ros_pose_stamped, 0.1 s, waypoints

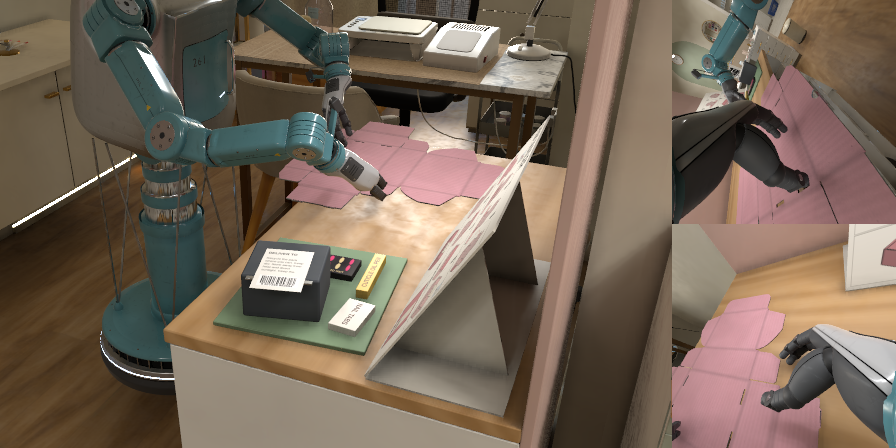R 612 -199 875, -27 81 -51, 88 0 -47, 59, tips 15 10 124, 21 84 126, 4 84 125. L 474 56 849, 37 0 -93, -12 99 -5, 71, tips 15 -4 124, 21 -89 126, 4 -90 125. Base. Camera 1072 -1476 1486, -33 82 -47, 93 38 1
right_pose: {position: {x: 0.6121, y: -0.1989, z: 0.8746}, orientation: {x: -0.688, y: -0.530, z: -0.161, w: 0.468}}
right_gripper: {position: 0.0592}
right_thumb: {thumb_x: 0.0152, thumb_y: 0.0097, thumb_z: 0.1245}
right_index: {index_x: 0.0211, index_y: 0.0840, index_z: 0.1256}
right_middle: {middle_x: 0.0042, middle_y: 0.0839, middle_z: 0.1253}
left_pose: {position: {x: 0.4736, y: 0.0561, z: 0.8492}, orientation: {x: -0.065, y: 0.980, z: -0.015, w: 0.187}}
left_gripper: {position: 0.0706}
left_thumb: {thumb_x: 0.0151, thumb_y: -0.0038, thumb_z: 0.1242}
left_index: {index_x: 0.0211, index_y: -0.0892, index_z: 0.1255}
left_middle: {middle_x: 0.0043, middle_y: -0.0897, middle_z: 0.1253}
base: {forward: 0.0000, left: 0.0000, turn_left: 0.000}

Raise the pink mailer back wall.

right_pose: {position: {x: 0.6115, y: -0.1978, z: 0.8717}, orientation: {x: -0.687, y: -0.433, z: -0.180, w: 0.555}}
right_gripper: {position: 0.0595}
right_thumb: {thumb_x: 0.0154, thumb_y: 0.0093, thumb_z: 0.1245}
right_index: {index_x: 0.0211, index_y: 0.0843, index_z: 0.1256}
right_middle: {middle_x: 0.0042, middle_y: 0.0842, middle_z: 0.1253}
left_pose: {position: {x: 0.4691, y: 0.0511, z: 0.8373}, orientation: {x: -0.047, y: 0.981, z: -0.012, w: 0.187}}
left_gripper: {position: 0.0717}
left_thumb: {thumb_x: 0.0149, thumb_y: -0.0037, thumb_z: 0.1242}
left_index: {index_x: 0.0211, index_y: -0.0895, index_z: 0.1256}
left_middle: {middle_x: 0.0042, middle_y: -0.0913, middle_z: 0.1253}
base: {forward: 0.0001, left: 0.0000, turn_left: 0.000}
